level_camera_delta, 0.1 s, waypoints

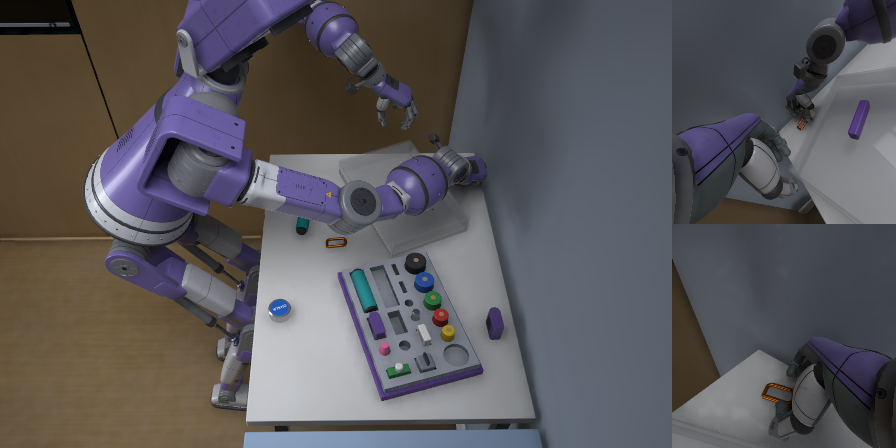R 315 1124 1157, -16 87 46, 95 0 31, 25, tips 16 19 107, 17 75 108, 6 44 75, -10 40 66. L 145 1009 1233, 3 100 8, -99 1 15, 33, tips 15 -23 125, 23 -71 125, 6 -71 125, -10 -41 66. Base. Camera 1141, 0 75 66, 100 0 0

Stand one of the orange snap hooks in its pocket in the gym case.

R501504500500500500501t500500500i500500500m500500500r500499500 L500500499500500500501t500500500r500500499 B500500500
